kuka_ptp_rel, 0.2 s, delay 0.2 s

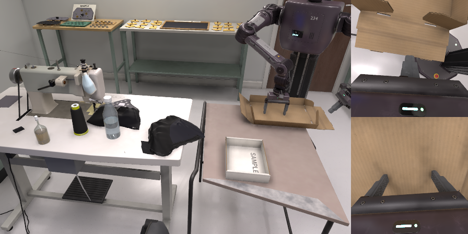R joints 81 10 -114 90 -64 -9 -37, 399 -4 715, 0 0 -100, 44 -90 0, 100. L joints 60 101 -119 129 -17 -1 -140, 241 264 738, 23 -49 -84, -86 -51 6, 0. Torso joints 677. Base. Camera 1809 280 1528, -69 -48 -54, -57 82 0

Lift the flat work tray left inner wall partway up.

R: PTP_REL {A1 0.00, A2 0.05, A3 -0.01, A4 0.09, A5 0.02, A6 -0.06, A7 0.02}
L: PTP_REL {A1 -1.10, A2 -5.31, A3 -1.47, A4 -2.58, A5 3.92, A6 -1.61, A7 1.17}
L: GRIP(0.4)
